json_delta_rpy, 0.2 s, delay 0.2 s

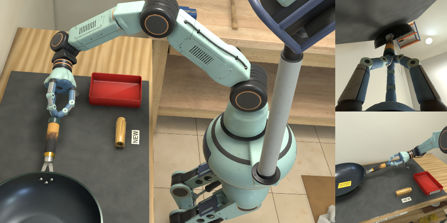R 552 157 138, -7 96 -26, -58 17 80, 0, tips 0 -7 143, 5 4 145, -5 2 144. Base. Camera 312 1032 1102, -7 -70 -72, -99 -4 13

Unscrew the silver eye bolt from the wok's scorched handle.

{"arm": {"grip": 0.25, "thumb": {"thumb_x": 0.0, "thumb_y": 0.9, "thumb_z": -1.0}}}
